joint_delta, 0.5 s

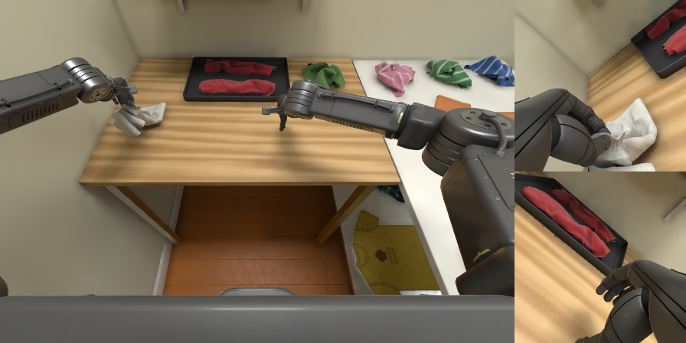R joints 75 29 -92 87 38 -59 75, 633 -74 945, 10 8 -99, 100 0 10, 54, tips 12 6 105, 18 73 105, 3 72 105, -11 73 102, -24 75 92. L joints 89 57 -105 81 53 -44 59, 654 383 985, 12 4 -99, -96 -24 -13, 0, tips 14 -40 101, 17 -48 105, 4 -47 104, -10 -44 102, -23 -45 92. Torso joints 779. Base. Head 0 57. Camera 127 1 1435, 54 0 -84, 0 -100 0

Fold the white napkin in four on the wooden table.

R500500500501500500500501t500500500i500500500m500500500r500500500l500500500 L500501500500500500500500t502482490i500516493m500506497r500500500l500500500 B500500500
